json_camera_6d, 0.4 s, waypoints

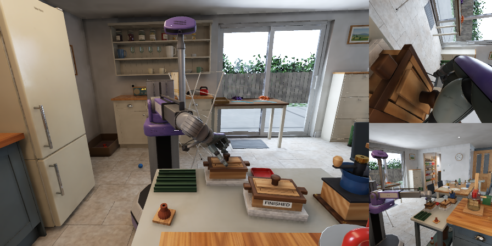R 175 144 762, 64 76 3, 26 -26 93, 64, tips 15 -10 122, 15 103 118, 6 36 86, -8 31 79, -18 32 71. Base. Camera 458, -2 -96 -28
{"arm": {"position": [0.175, 0.144, 0.762], "rotation": [-0.717, 0.591, 0.369, 0.265, -0.259, 0.929], "gripper": 0.064, "thumb": [0.015, -0.010, 0.122], "index": [0.015, 0.103, 0.118], "middle": [0.006, 0.036, 0.086], "ring": [-0.008, 0.031, 0.079], "little": [-0.018, 0.032, 0.071]}, "base": [0.000, 0.000, 0.000]}

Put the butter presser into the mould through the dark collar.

{"arm": {"position": [0.167, 0.083, 0.757], "rotation": [-0.717, 0.591, 0.371, 0.265, -0.261, 0.928], "gripper": 0.064, "thumb": [0.015, -0.010, 0.122], "index": [0.015, 0.103, 0.118], "middle": [0.006, 0.036, 0.086], "ring": [-0.008, 0.031, 0.078], "little": [-0.018, 0.032, 0.071]}, "base": [0.000, 0.000, 0.000]}
